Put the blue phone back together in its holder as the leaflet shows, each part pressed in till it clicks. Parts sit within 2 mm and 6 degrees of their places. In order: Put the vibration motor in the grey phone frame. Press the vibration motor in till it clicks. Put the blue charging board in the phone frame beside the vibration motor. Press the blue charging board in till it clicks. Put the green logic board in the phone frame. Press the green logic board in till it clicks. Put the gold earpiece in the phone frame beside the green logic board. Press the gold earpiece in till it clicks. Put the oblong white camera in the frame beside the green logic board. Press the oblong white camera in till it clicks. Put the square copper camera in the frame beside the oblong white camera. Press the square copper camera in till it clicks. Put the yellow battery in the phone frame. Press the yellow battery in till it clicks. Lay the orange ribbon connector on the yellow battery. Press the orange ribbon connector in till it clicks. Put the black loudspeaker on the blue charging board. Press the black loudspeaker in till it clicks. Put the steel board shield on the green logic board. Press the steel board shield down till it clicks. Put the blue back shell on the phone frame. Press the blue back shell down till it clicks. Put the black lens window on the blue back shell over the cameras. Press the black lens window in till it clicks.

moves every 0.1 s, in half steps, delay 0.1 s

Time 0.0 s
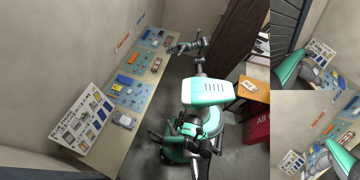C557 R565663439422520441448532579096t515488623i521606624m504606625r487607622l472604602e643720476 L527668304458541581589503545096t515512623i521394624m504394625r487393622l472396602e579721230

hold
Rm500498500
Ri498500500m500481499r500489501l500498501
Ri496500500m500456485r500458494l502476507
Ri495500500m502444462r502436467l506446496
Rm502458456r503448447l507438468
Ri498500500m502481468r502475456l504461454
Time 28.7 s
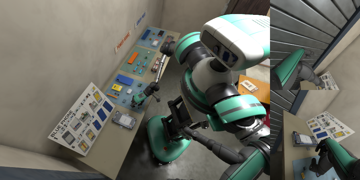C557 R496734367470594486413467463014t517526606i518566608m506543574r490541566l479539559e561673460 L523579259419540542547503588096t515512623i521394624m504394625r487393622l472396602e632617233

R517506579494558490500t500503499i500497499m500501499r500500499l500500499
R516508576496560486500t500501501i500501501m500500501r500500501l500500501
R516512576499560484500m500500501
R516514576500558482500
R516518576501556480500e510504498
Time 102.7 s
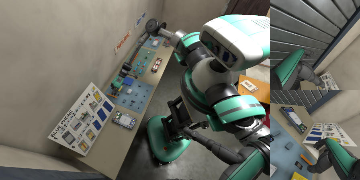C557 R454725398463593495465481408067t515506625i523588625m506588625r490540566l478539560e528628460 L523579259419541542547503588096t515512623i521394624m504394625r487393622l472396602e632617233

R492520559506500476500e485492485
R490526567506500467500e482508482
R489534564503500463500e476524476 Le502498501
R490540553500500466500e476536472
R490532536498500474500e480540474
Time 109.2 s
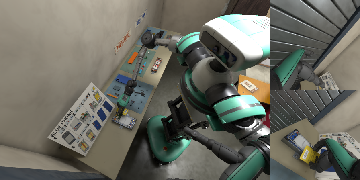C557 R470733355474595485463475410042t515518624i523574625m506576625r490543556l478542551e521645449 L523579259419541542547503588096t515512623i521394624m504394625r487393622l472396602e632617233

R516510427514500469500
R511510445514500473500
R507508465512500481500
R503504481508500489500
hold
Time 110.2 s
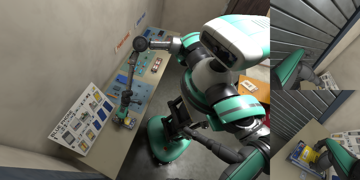C557 R474736339498600496460496409042t515518624i523574625m506576625r490543556l478542551e505627416 L523579259419541542547503588096t515512623i521394624m504394625r487393622l472396602e632617233

R505508503
R504510502
R502510501
hold
hold
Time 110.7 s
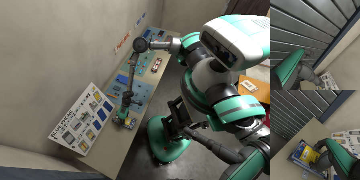C557 R475738339498600497459497409042t515518624i523574625m506576625r490543556l478542551e505629416 L523579259419541542547503588096t515512623i521394624m504394625r487393622l472396602e632617233

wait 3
R500500500t501510499i500496500m500495499r500500501
Rt501502500i500503500m500501500r500500503l501498503
Rt500492501i501510501m500508501r500498508l501498506
Rt500489500i501512500m500510500r500499506l501498507
Rt500487500r500499503
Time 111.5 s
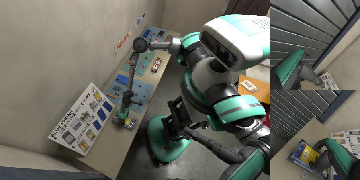C557 R475738339498600497459496409048t515517624i523580626m506580626r490541561l478540555e505630416 L523579259419541542547503588096t515512623i521394624m504394625r487393622l472396602e632617233

Rt500489500r500500502l501499503
Rt500497500r500500502l500500502
Rl500500501
Rt500503500r500500502
Rr500499501
R500496500r500499501
R499488502
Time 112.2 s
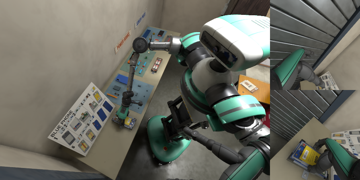C557 R475738339498600497459496409064t515507624i524586625m506586625r490541566l479539560e505630416 L523579259419541542547503588096t515512623i521394624m504394625r487393622l472396602e632617233

R502484505502500501500
R506486514
R512492520505500496500
R513496523510500494500
R507498522514500494500e498468474
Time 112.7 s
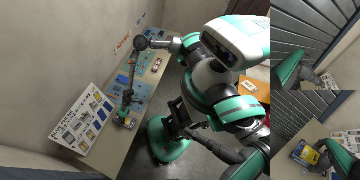C557 R476736342498600499459498409064t515507624i524586625m506586625r490540566l479539560e505626418 L523579259419541542547503588096t515512623i521394624m504394625r487393622l472396602e632617233

R505500521514500494500e500484491
R509502518510500494500e501500507
R511504517e502508522
R507500513e503506520
R505502507e501506512
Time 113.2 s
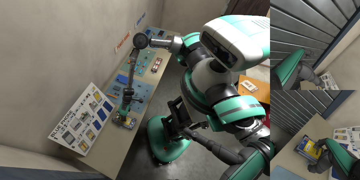C557 R478736347503600508459509409064t515507624i524586625m506586625r490540566l479539560e505622417 L523579259419541542547503588096t515512623i521394624m504394625r487393622l472396602e632617233

Re501502503
hold
hold
hold
hold
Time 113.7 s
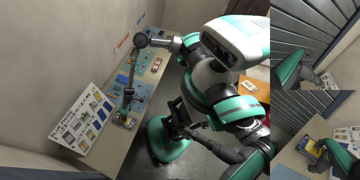C557 R479736348503600508459509409064t515507624i524586625m506586625r490540566l479539560e506623419 L523579259419541542547503588096t515512623i521394624m504394625r487393622l472396602e632617233

R499504502500498500500e500506500
R500510500e500510500
R502514501e500518504
R502516501e502520510
R503524504e502530510
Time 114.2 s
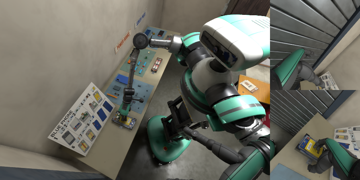C557 R479737348503600508460509409063t515507624i524585625m506585625r490540566l479539560e506625419 L523579259419541542547503588096t515512623i521394624m504394625r487393622l472396602e632617233

R505532507i500502500m501502501e503532508
R506538510i500503501m501503501e502534505 Le500500500
R506542510e501532498
R508544511i500504501m501505502e499526493
Ri499506501e497518485
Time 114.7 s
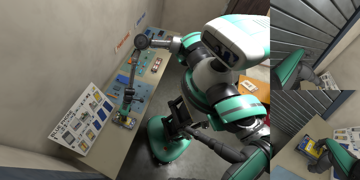C557 R478738347501600504459504409060t515508624i524583624m506583624r490540566l479539560e507631424 L524579260419540542547503588096t515512623i521394624m504394625r487393622l472396602e632617233

R508542511i499507501m501507502
hold
Ri499508501m501508502
hold
Ri499509502m501509503
Ri499509502m502509503
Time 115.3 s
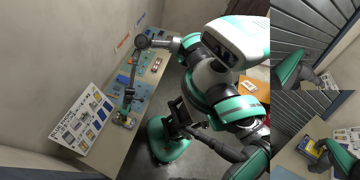C557 R479738347501600502460503409061t515508624i524583625m506584624r490540566l479539560e507632425 L524579260419540542547503588096t515512623i521394624m504394625r487393622l472396602e631617233

Ri499510501m502510502
R505534507m502510502e496504478
R505524507i499511499e496502482 Le502498501
R504508505e497498492
R505492503e501494503
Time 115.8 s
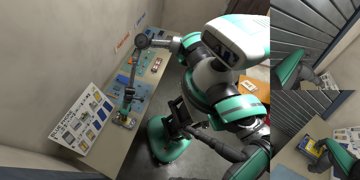C557 R479738348501600504459504409065t515508624i524588626m507587626r490540566l479539560e507631426 L524578260419540542547503588096t515512623i521394624m504394625r487393622l472396602e632617233

R504482502i500498500e500488504 Le503500499
R503478499i501493500m500502500e501488503
R504488502i501493500m499495498e502496505
R502492501m499493498
Ri500498500
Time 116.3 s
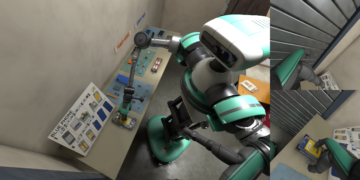C557 R479734349503600508459509409067t515508624i524588625m507592627r490540566l479539560e508630428 L523579259419541542547503588096t515512623i521394624m504394625r487393622l472396602e632617233

hold
hold
Rt500498501i499503501m499494499
Rt500492501i496509501m498478490
Rt501485500i494515499m498464472
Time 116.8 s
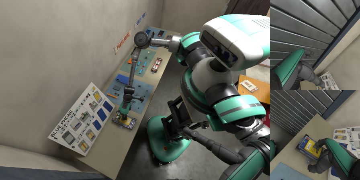C557 R479734349503600508460509409064t515507624i523587626m507586625r490540566l479539560e508630428 L523579259419541542547503588096t515512623i521394624m504394625r487393622l472396602e632617233

Rt500484498i493515497m500465460
Rt500488498i497510498m499479463
Rm501491476
Ri498502499
Ri498500500m501500495
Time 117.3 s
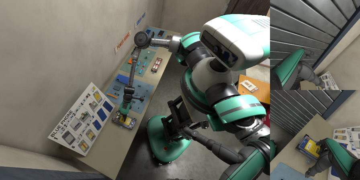C557 R479734349503600508460509409071t515488623i517606624m506544579r490540566l479539560e508630428 L523579259419541542547503588096t515512623i521394624m504394625r487393622l472396602e632617233

hold
hold
R498498504496500503500t501502501i500492502
R496494507492498507500t501508502i500489502e511516531
R493490514488498514500t500511501i500489501e523532555
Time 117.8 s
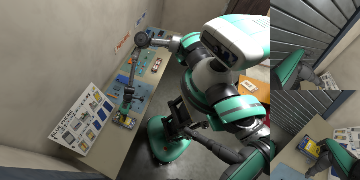C557 R479734349502600508459508409071t515488623i515604624m507544574r490540566l479539560e508630429 L523579259419541542547503588096t515512623i521394624m504394625r487393622l472396602e632617233

R488488523485500519500t500513501i500488495
R481488533483500525500t500510500i500489491
R475490539480500530500i500488484
R471492546481500533500t500501497i501489486
R465494554483500532500t500504493i501490491
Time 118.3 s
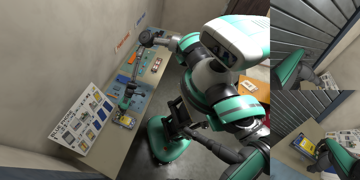C557 R474731355483598494461487409044t515504625i515582616m507544574r490540566l479539560e518641446 L523579259419541542547503588096t515512623i521394624m504394625r487393622l472396602e632617233

R454498566488500532500t500510486i501490497
R445500575494502529500t500511484i501490500
R439506581502502517500t501511488i501495500
R437510577507502504500t501510494i501495500
R441512566509500491500t501510498
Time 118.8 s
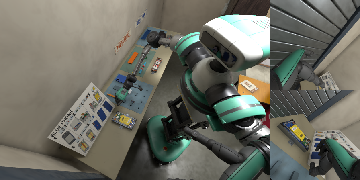C557 R461731373460591487465471411024t516516609i517567608m507544574r490540566l479539560e531649458 L523579259419541542547503588096t515512623i521394624m504394625r487393622l472396602e632617233

R448514556509500482500t501511499i500497500e442430460
R451514555509500475500t500501500e443436450
R452520556505500469500t500499499i501496499m500500498r500500498l500500498
R454524553504500466500t500499500i500499500m499500500r500500501l501500500
R463526541502500470500t501503500m500500501r500500501e462508435
